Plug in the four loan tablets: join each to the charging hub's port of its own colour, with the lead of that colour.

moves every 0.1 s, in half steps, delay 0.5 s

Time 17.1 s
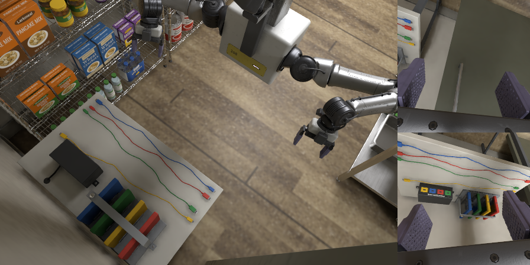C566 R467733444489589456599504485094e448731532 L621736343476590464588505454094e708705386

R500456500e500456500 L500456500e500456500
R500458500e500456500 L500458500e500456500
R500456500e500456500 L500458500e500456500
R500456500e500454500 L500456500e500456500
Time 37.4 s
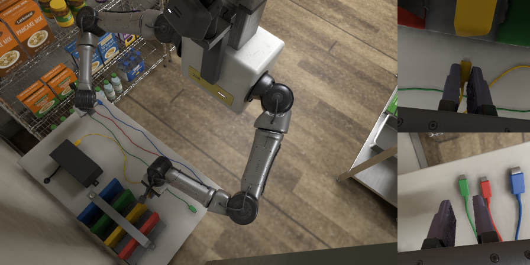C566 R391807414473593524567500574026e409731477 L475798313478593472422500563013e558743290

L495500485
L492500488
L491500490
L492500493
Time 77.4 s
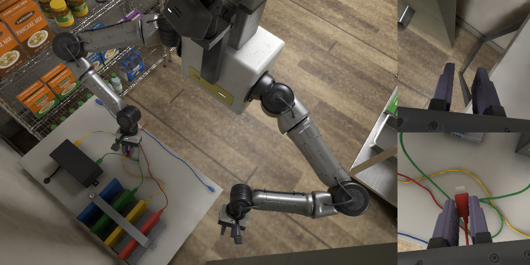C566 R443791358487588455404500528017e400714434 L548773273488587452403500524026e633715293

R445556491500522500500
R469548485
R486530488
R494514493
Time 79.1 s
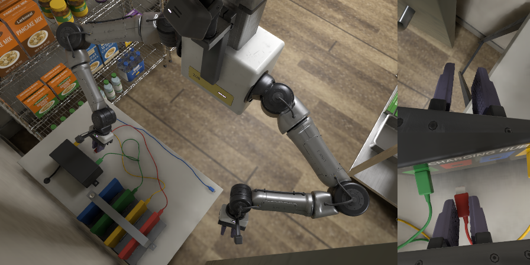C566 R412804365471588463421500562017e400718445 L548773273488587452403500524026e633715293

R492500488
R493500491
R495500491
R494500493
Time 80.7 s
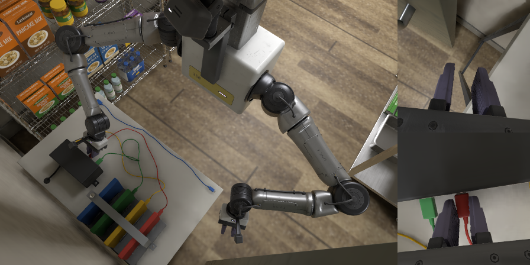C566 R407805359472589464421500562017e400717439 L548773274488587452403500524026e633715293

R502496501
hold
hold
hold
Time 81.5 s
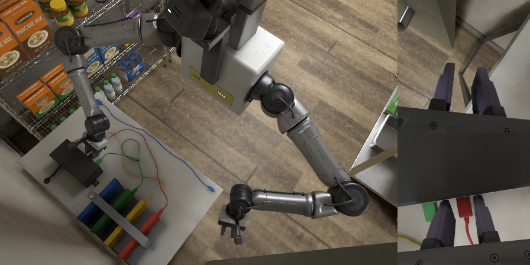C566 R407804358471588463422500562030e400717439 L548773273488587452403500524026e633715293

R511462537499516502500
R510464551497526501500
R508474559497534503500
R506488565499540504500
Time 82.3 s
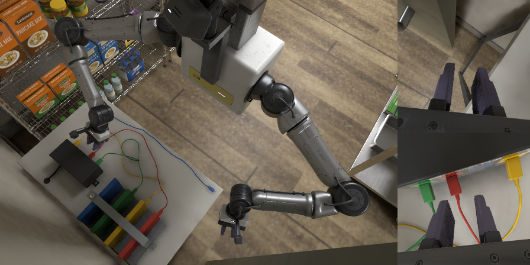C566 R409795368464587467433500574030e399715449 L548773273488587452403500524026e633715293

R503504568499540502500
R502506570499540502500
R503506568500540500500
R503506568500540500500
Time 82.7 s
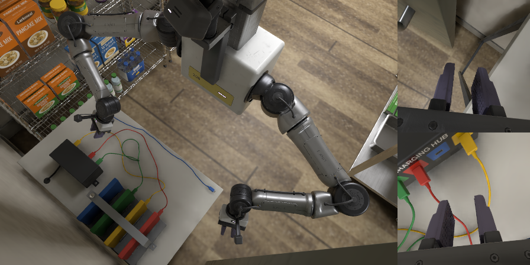C566 R410795382454586478458500591030e400716457 L548773273488587452403500524026e633715293

R505504569500538500500
R502508570501538498500
R500510569501540498500
R495514567501540498500
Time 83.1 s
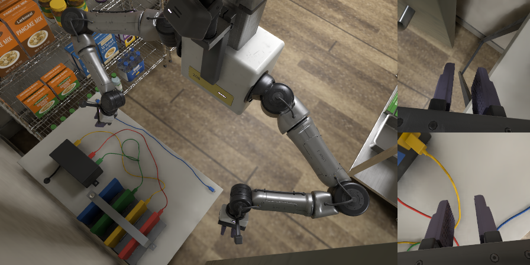C566 R411796397449586492485501599030e402718464 L548773273488587452403500524026e633715293

R489518565501540498500
R484524562500540496500
R480526556500540496500
R476528544499540497500
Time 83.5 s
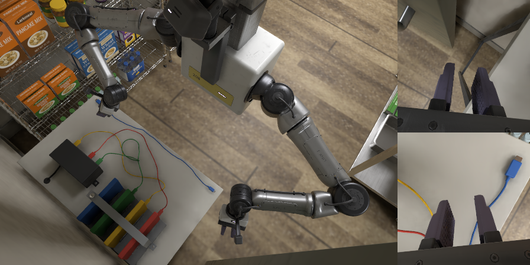C566 R412797411449586506514501599030e404718472 L548773273488587452403500524026e633715293

R477526532499538497500e500496504
R484520519497530497500
R489510511499522497500
R496506505
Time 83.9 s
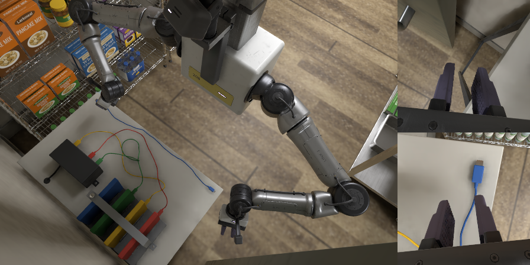C566 R409802424455587520541500591030e406717479 L548773273488587452403500524026e633715293

R500502500500504500500
R500500500
hold
hold
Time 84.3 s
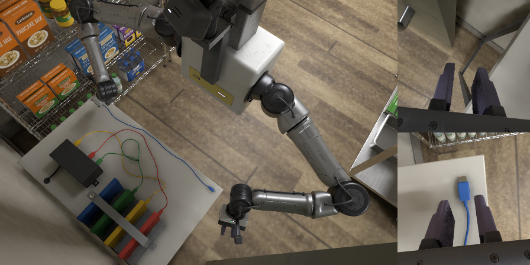C566 R405806429462588528561500579030e406717480 L548773273488587452403500524026e633715293

hold
R491514505
R484528509
R486538509500498500500
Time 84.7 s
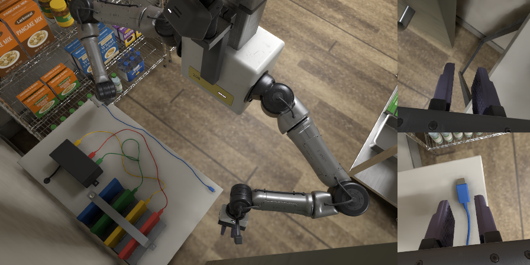C566 R405806429463588529562500578030e406717480 L548773273488587452403500524026e633715293

R491538505
R497530501
R498518499
R498508499
R500504500500500500470
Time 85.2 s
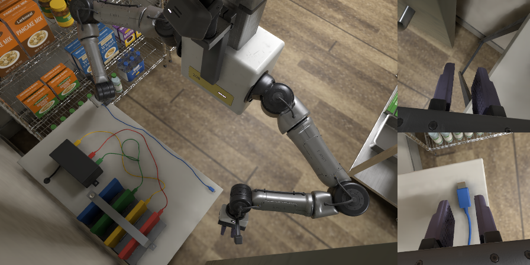C566 R403810430463588529562500578030e406719479 L548773273488587452403500524026e633715293

hold
hold
hold
R498504499
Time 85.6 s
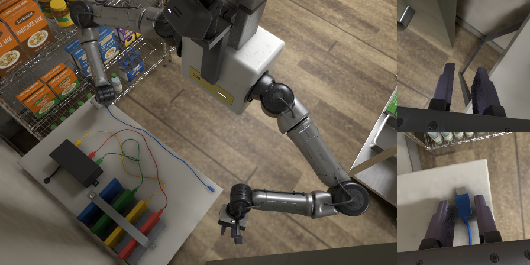C566 R402815431463588529562500579030e406720477 L548773273488587452403500524026e633715293

hold
hold
hold
hold
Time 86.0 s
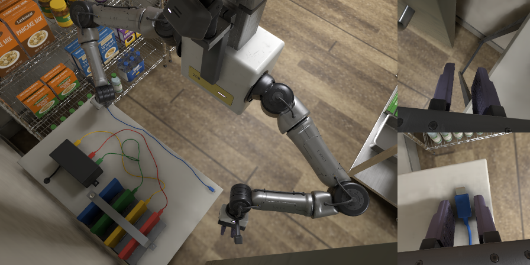C566 R402815431463588529562500579019e406721477 L548773273488587452403500524026e633715293

hold
R501496498 L500504506498494499500
R501488496 L495512517497486501500
R505470493500494500500 L490524535497476501500
R506456490500484500500 L488534551497468501500
R507450481500474500500 L487538559496464499500
R509452473500466500500 L486538561496464499500
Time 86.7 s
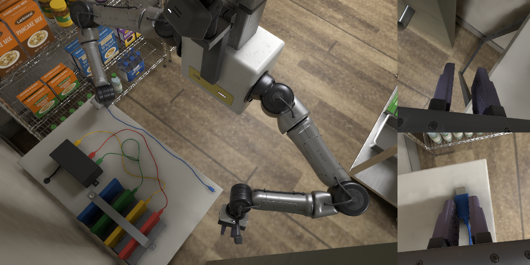C566 R402815430463588529562500579017e406720477 L548773273489587451403500523026e633715292

R509458462500462500500 L487538559498466499500
R509466456500460500500 L486540561500466500500
R507472451500460500500 L486540561502464501500
R506478448500460500500e491492479 L486540561504464501500
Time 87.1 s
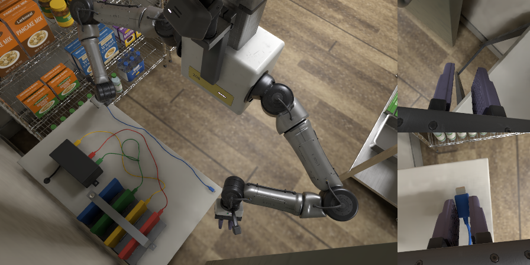C566 R404807428460588525553500585017e407717480 L546779283499585448400500502026e624723289

R503486445500460500500 L486540561504464501500
R502492442500460500500 L486540561506466502500
R502496442500460500500 L485540563507466503500
R502498442499460502500 L485540563509464504500e460552519
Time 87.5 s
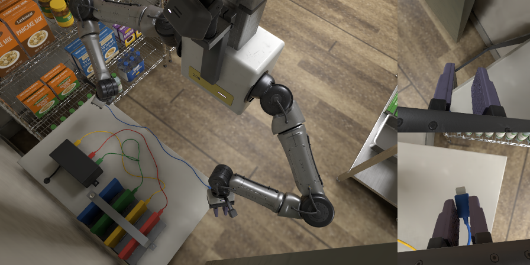C566 R405799420455588513527500596017e406716480 L543787296512585449403500477026e612735288

R502500442500460500500 L485540563509464506500
R503500443500462500500 L484538561510466508500
R503500443498462499500 L487534555510466508500
R503502443498460499500 L490530548510466508500
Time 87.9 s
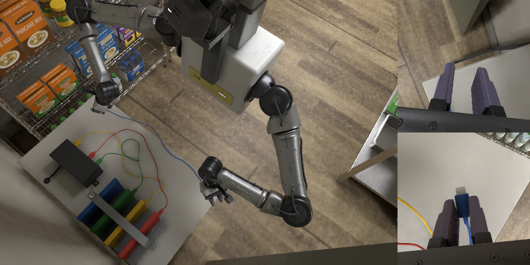C566 R406797408453588500499500600017e404715475 L540796308523587457411500454026e602747291

R500502442500460500500 L493520534508472507500
R500502442500460500500e493496465 L494512521506482507500
R500506442500460500500e492494467 L497506507503490503500
R496510445500460500500e494498467 L499502502
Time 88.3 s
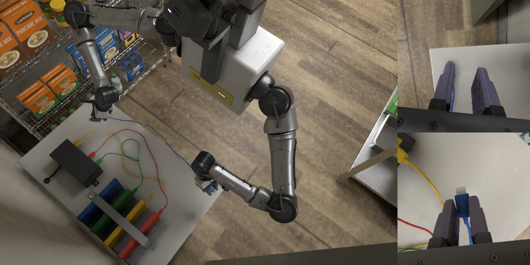C566 R406797396455588486471500596017e402716469 L537804321528591469426500432026e596758296

R493514448500460500500e496502468
R490518451500462500500e496500468
R489520459500470500500e497502471
R487520469498480499500e498502473
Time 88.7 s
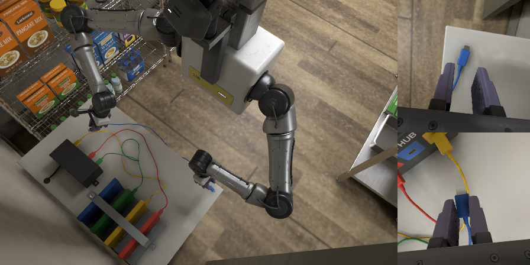C566 R406798384461588474444500583017e401715462 L536807326528593477437500422026e596762300

R490516483498490499500
R491510490500496500500
hold
hold
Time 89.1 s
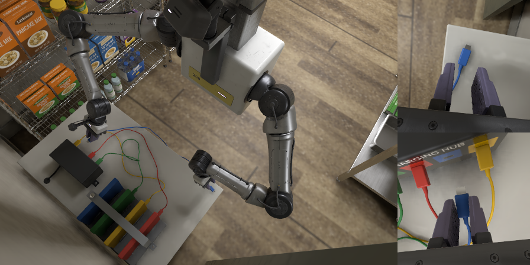C566 R404802373469588465425500566017e400716455 L536807326528593477437500422026e596762300

hold
hold
R497500497
R492502493
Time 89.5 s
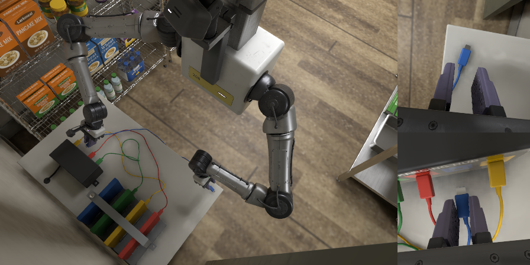C566 R402804371471588463422500562017e400716453 L536807326528593477437500422026e596762300

R489502489
R491500490
R492500488
R492500488
R493500491
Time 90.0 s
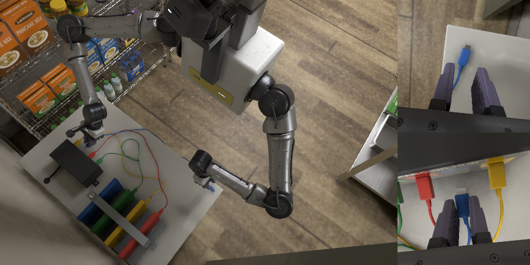C566 R402804370471588463422500562017e400716452 L536807326528593477437500422026e596762299

R494500493
R494500493
R493500491
R493500491
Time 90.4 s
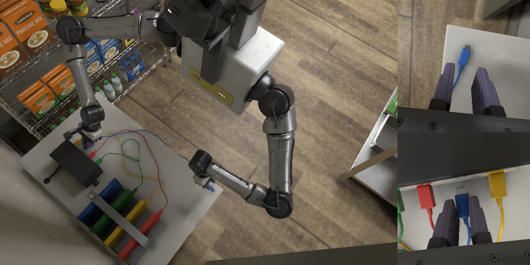C566 R400804368471588463422500562017e400716450 L536807326528593477437500422026e596762299

R492500488
R488500487
R485500483
R484500481
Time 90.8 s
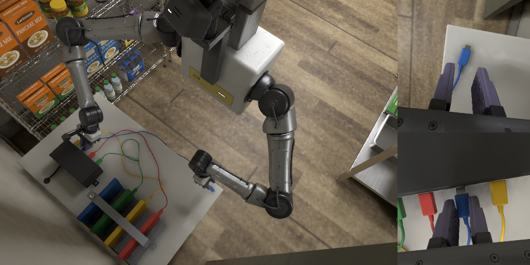C566 R399804366471588463422500562017e399716449 L536807326528593477437500422026e596762299

R481498477
hold
hold
hold
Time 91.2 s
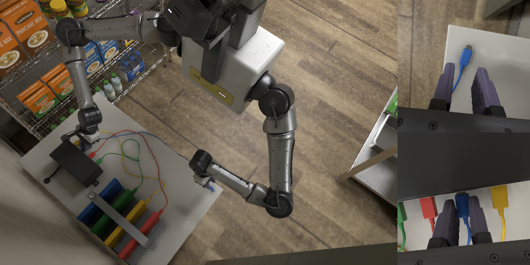C566 R398805366472589464422500562017e399716448 L536807327528593477437500422026e596762300

L503512488500510500500
L507528481500518500500
L509536482500522500500e516488493
L503534488499522502500
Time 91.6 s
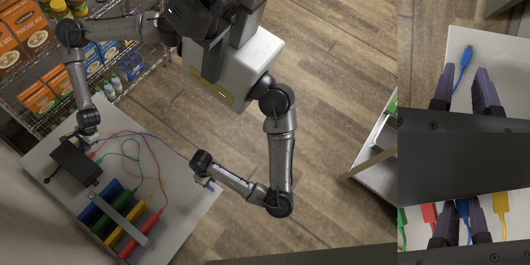C566 R397805365472589464422500562017e399716446 L536807327528593478437500422026e596762300

L497526490
L497516492
L496506494
hold
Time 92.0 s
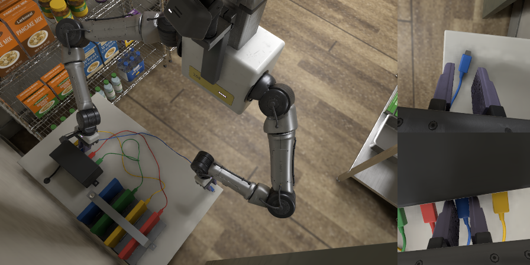C566 R397805365472589465422500562017e399716446 L538812325526593475430501429026e598761299

L496502494500500500474
hold
hold
hold
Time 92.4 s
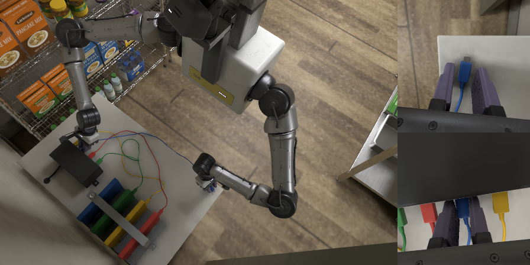C566 R397805365472589465422500562017e399716446 L539816325524593473426500433026e599761299

hold
hold
hold
hold
hold
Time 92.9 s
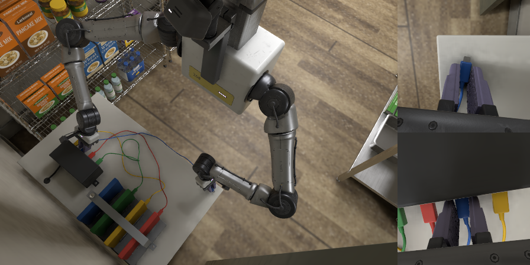C566 R397805365472589465422500562017e399716446 L538816324524593473426500433013e599761299

hold
R495498491496500505513 L494490498
R501498498 L494474500500502500500
R502496501 L488444504500508500500
L484422509500514500500e475480481
L471416514500526500500e457480478
L455422516498534499500e434472471
R503490503 L436438515500538500500e414468472
R507476509 L421454514500538500500e406468477
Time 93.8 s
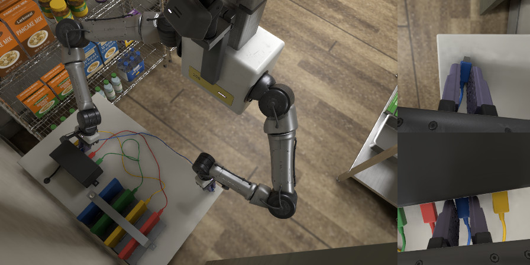C566 R397805365471588464422500562020e399716447 L537812324524593473425500434013e598760298

R518456525 L412476516500538500500e399466483
R531442541 L407490517500540500500e399462488
R542440551497502501500 L405498516500540500500e400454490
R546448553 L406500514500538500500e406454497
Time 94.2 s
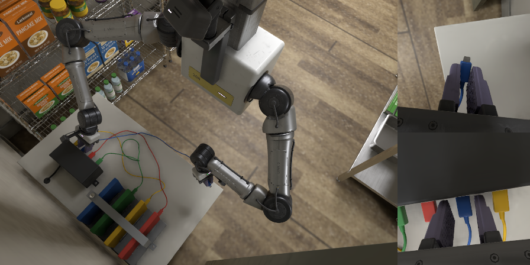C566 R398804365470588463422500562030e399716448 L530795328518593468413499450013e585754293

R545460550497502501500 L407498512500538500500e416462505
R537470543 L406500514502538501500e428476514
R527480530497500501500 L406500514502540501500
R517488517 L406500514500540500500
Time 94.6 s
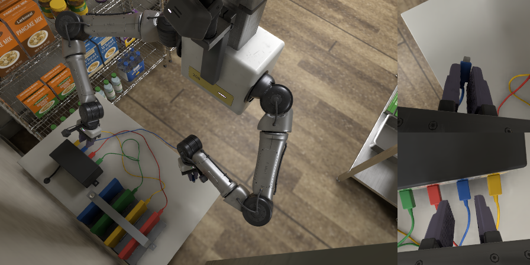C566 R402794371470588463422500562030e400711458 L512791331508593465403500477013e564746290

R508496507 L404498513499540502500
L406500514499538502500e439480523
R500500500 L407502512500538500500e443480524
L406502510502538501500
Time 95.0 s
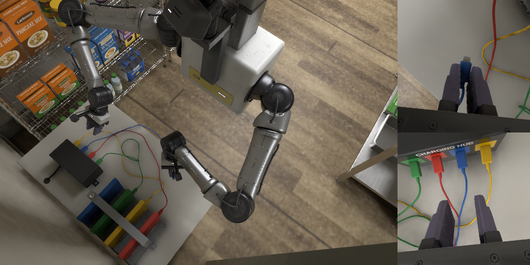C566 R411786381469587462423500563030e401709468 L492791334499593464400500504013e548740293

L406510503502540501500e458498529
L410518494499538502500
L427524484499530502500
L445526476499522502500
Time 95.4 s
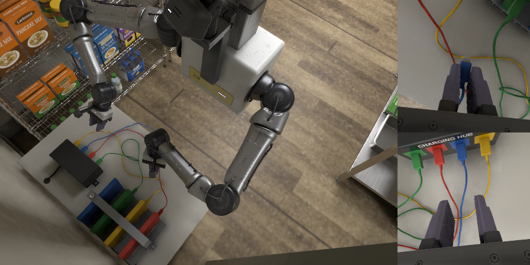C566 R413785382468586461422500563030e402709469 L473791337489593465405500532013e535736298

R500500500 L469524475
R500500500500502500500 L485516483
L495508491
hold
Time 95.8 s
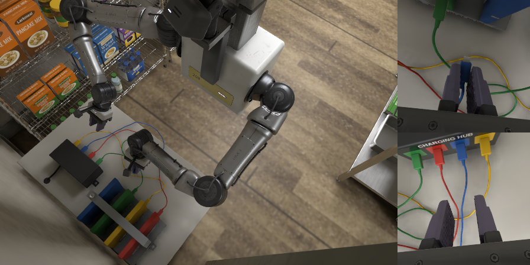C566 R413785382468586461422500563030e402709469 L453794337480593470417501556013e527736304

hold
hold
L500500496
L495502491
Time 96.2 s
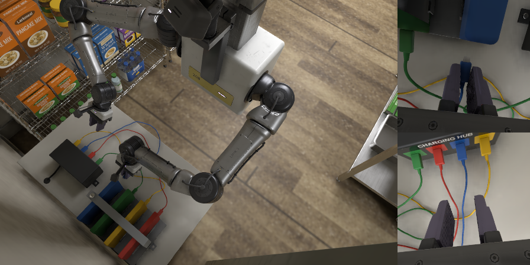C566 R413785382468586461423500564030e402709469 L447798333478593471421500562013e526737305

L494502489
L494500489
L496500490
L495500491
L494500493
